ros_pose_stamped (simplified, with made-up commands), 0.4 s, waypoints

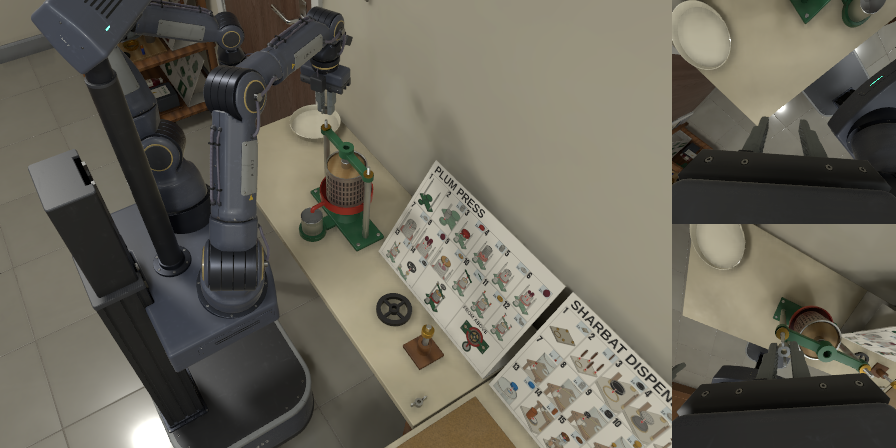R 453 80 317, -1 -1 -100, 49 -87 0, 17. L 305 276 252, 0 0 -100, -71 -70 0, 43. Base. Camera -111 -887 1236, 33 54 -78, 85 -53 -1
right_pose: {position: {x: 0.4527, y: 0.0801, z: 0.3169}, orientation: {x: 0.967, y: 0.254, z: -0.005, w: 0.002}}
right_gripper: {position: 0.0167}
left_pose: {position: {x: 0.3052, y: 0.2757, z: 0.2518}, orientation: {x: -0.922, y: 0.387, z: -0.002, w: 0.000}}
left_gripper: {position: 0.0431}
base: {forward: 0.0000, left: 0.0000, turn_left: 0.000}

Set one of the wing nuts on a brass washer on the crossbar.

right_pose: {position: {x: 0.4548, y: 0.0833, z: 0.3137}, orientation: {x: 0.967, y: 0.254, z: -0.003, w: 0.001}}
right_gripper: {position: 0.0005}
left_pose: {position: {x: 0.3051, y: 0.2756, z: 0.2518}, orientation: {x: -0.922, y: 0.387, z: -0.002, w: 0.000}}
base: {forward: 0.0000, left: -0.0001, turn_left: 0.000}
